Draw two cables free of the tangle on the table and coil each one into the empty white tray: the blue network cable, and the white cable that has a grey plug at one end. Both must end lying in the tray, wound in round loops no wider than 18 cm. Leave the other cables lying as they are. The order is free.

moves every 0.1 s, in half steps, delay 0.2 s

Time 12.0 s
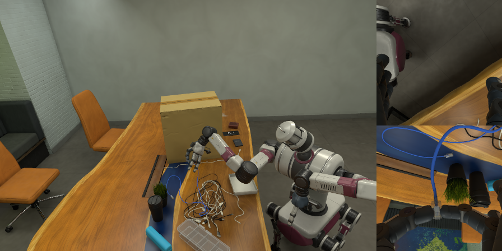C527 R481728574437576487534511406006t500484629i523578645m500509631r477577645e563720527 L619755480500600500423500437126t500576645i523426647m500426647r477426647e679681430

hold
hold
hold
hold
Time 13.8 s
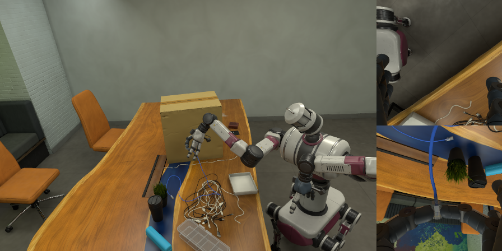C527 R482706575436575486533510406007t500484629i523577645m500509631r477577645e571700535 L619733480498600499423498437126t500576645i523426647m500426647r477426647e687659441

R500462498e523452521 L498460500e511454525
R500464500e521454521 L500464500e511456525
R500460500e519452523 L500460500e511456523
R500460500e519452523 L500460500e511454523
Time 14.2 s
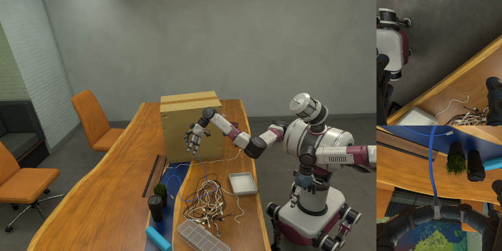C527 R483696575436575486533510406007t500484629i523577645m500509631r477577645e576689540 L620724480499600498423498437126t500576645i523426647m500426647r477426647e690648447

R500458500e517450523 L500458500e509454522
R498462500e515454521 L500460500e507456520
R498464498e513456521 L498462500e507458518
R498462498e513454521 L498460498e505458518
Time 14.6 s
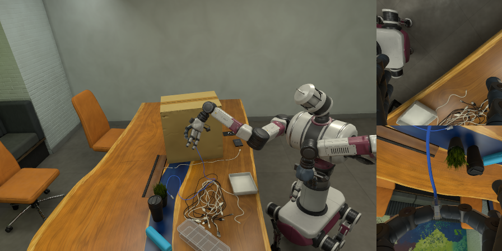C527 R482687575435575485533510406007t500484629i523577645m500509631r477577645e581679544 L620715480498600498423498437126t500576645i523426647m500426647r477426647e692639452

R500456500e513450521 L500456498502500500500e505456518
R500460500e511452519 L500460500e505456516
R498462498500500498500e509454516 L498460500500500500500e503458514
R498464496e507456516 L498462498e501460512
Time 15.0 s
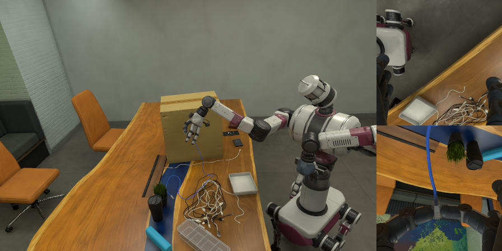C527 R482679575436575485533510406007t500484629i523577645m500509631r477577645e584669549 L619706480499600499423498437126t500576645i523426647m500426647r477426647e693629456

R498464498e507456514 L498462500e501458512
R500462500e507456512 L500460500500500500500e502458510
R500460500e505456512 L500460500e500458508
R498460498502498500500e504454510 L500458498502500498500e500458508
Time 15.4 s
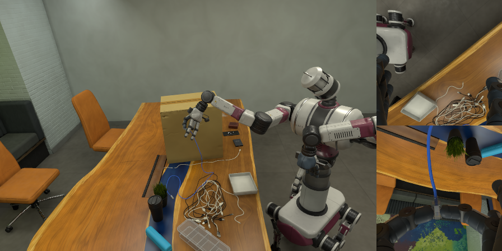C527 R482672574436576486533510406007t500484629i523577645m500509631r477577645e586659552 L619699480499600499423498437126t500576645i523426647m500426647r477426647e694621459

R498460498e504456508 L498460498e500458506
R498462498500500498500e502456508 L498460500e500458506
R498462498e502458506 L500462500e500460504
R500462500e502460504 L500462500e500460502
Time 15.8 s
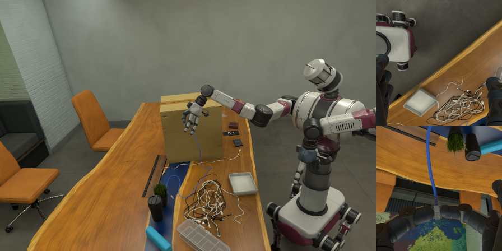C527 R482662574437576486534511407007t500484629i523577645m500509631r477577645e587649554 L619689480500600500423500437126t500576645i523426647m500426647r477426647e694612461

R500460500e502458502 L498458498e500458502
R498460500e502458502 L498458498e500458502
R498460500e500460502 L500462500e500460502
R500464500502500500500e500464500 L500466500e498462500
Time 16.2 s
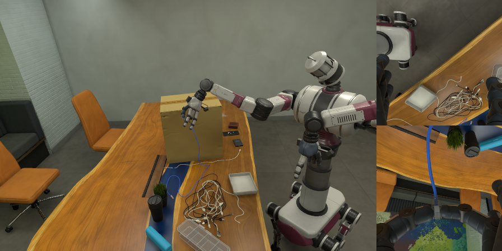C527 R481654574437576486534510406007t500484629i523577645m500509631r477577645e587640555 L619681479500600500423500437126t500576645i523426647m500426647r477426647e694603461

R500470498e502468496 L500472500e496464498
R500478498e502474498 L500478500e496472498
R500488500 L500486500e498484500
hold
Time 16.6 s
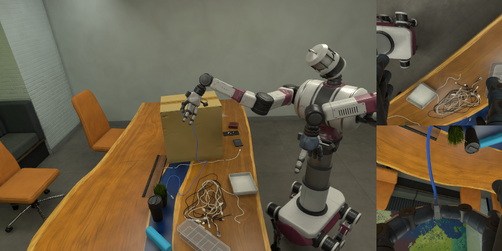C527 R481647574437576486534511407007t500484629i523577645m500509631r477577645e587633555 L619674479500600500423500437126t500576645i523426647m500426647r477426647e693594461

hold
hold
hold
hold
hold
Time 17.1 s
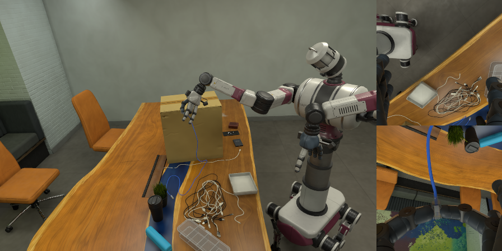C527 R481646574437576486534511407007t500484629i523577645m500509631r477577645e587631555 L619673479500600500423500437126t500576645i523426647m500426647r477426647e693593461

hold
R500504506514486507500
R499510514529470517500
R499514522547452528500
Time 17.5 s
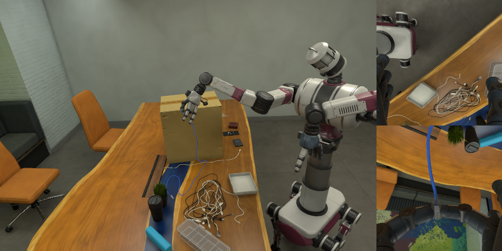C527 R481646574437576486535513407007t500484629i523577645m500509631r477577645e587631555 L619673479500600500423500437126t500576645i523426647m500426647r477426647e693592461

R497512528558440535500t500506497i500501500m500492495e509552486
R495508526566434537500m500490494e504560492
R491502522568434539500t500507496m500489493e496558502 Le502500500
R485494515570436535500t500508495m500488492e487550511
